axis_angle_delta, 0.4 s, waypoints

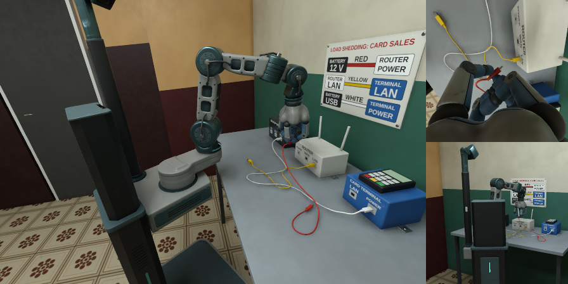R 479 -243 170, 15 2 -99, 5 -100 -1, 4, tips 0 -23 158, -22 0 96, 0 0 150, 16 0 128. Base. Camera -195 -624 497, 54 75 -39, 78 -61 -10

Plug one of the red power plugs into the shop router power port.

position: 11.8 4.9 -2.6; rotation: -0.43 -0.17 -0.89 20.8; gripper: 0.0; thumb: 0.0 0.7 -0.3; index: -0.1 0.0 0.1; middle: 0.0 -0.5 -0.3; ring: 0.3 0.0 -0.3
base: 0.0 0.0 0.0
